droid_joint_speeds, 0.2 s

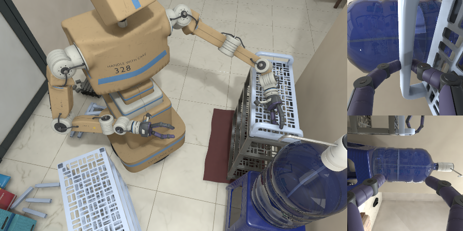R joints 16 28 -56 112 10 -5 20, 420 -2 665, 67 74 0, 0 0 100, 60, tips 0 -38 146, 0 38 146. L joints 53 44 -25 55 -37 18 39, 680 395 709, 85 -48 -21, -18 10 -98, 8, tips 0 13 145, 0 -12 146. Torso joints 234. Camera 872 -267 1588, -47 29 -83, 54 84 -1

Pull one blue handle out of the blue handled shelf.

[0.00, 0.00, 0.00, 0.00, 0.00, 0.00, 0.00, 0.52, 0.000, 0.000, 0.000, 0.000, 0.000, 0.000, -0.15, 0.03, 0.07, 0.23, 0.14, -0.05, -0.09, 1.00, 0.000, 0.000, 0.000, 0.000, 0.000, 0.000, 0.000]
